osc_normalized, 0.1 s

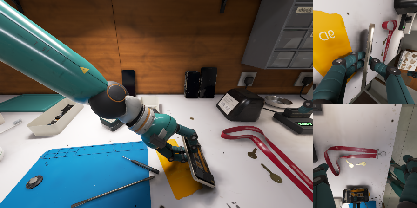R 352 -375 894, 0 0 -100, -100 -5 0, 126, tips 0 -90 137, 12 88 138, -12 88 138. L 407 -91 793, 4 -75 -66, 3 -66 75, 0, tips 0 9 145, 12 -5 147, -12 -7 147. Base. Head -1 29. Camera 199 -1 1047, 88 -1 -48, -1 -100 0

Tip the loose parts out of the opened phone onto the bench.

[0.000, 0.000, 0.000, 0.000, 0.000, 0.000, -1.00, 0.000, 0.000, 0.000, 0.000, 0.000, 0.000, 0.000, 0.000, 0.000, -0.001, -0.018, 0.013, 0.099, 0.016, 0.003, 1.00, 0.000, 0.000, 0.000, 0.000, 0.000, 0.000, 0.000, 0.000, 0.000, 0.000, 0.000, 0.000, 0.000, 0.000]
